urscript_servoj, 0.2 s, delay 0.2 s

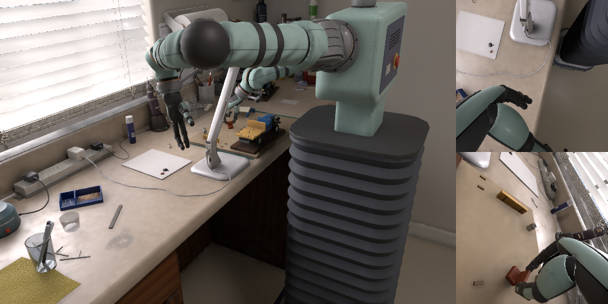R joints 45 43 -61 88 57 -51 23, 518 -151 40, 14 -14 -98, 71 71 0, 10, tips 13 23 105, 13 55 106, 5 37 62. L joints 68 89 -76 113 134 -114 45, 300 398 231, -71 41 -57, -49 29 82, 81, tips 13 10 103, 18 -89 104, 3 -90 105. Torso joints 408. Base. Camera -273 1112 612, 49 -76 -43, -85 -52 -4
servoj([0.7843, 0.7587, -1.0723, 1.5362, 0.9916, -0.8827, 0.4053]) # right
rq_move(222) # right
set_thumb([0.013, 0.023, 0.105]) # right
set_index([0.013, 0.055, 0.106]) # right
set_middle([0.005, 0.037, 0.062]) # right
servoj([1.1795, 1.5506, -1.3181, 1.9662, 2.3439, -1.9868, 0.7941]) # left
rq_move(0) # left
set_thumb([0.013, 0.010, 0.103]) # left
set_index([0.018, -0.089, 0.104]) # left
set_middle([0.003, -0.090, 0.105]) # left
set_torso([0.408])
set_base([0.000, 0.000, 0.0000])

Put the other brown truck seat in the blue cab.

servoj([0.7930, 0.7809, -1.0764, 1.5502, 1.0296, -0.8555, 0.3519]) # right
rq_move(255) # right
set_thumb([0.013, 0.032, 0.103]) # right
set_index([0.014, 0.045, 0.103]) # right
set_middle([0.005, 0.037, 0.058]) # right
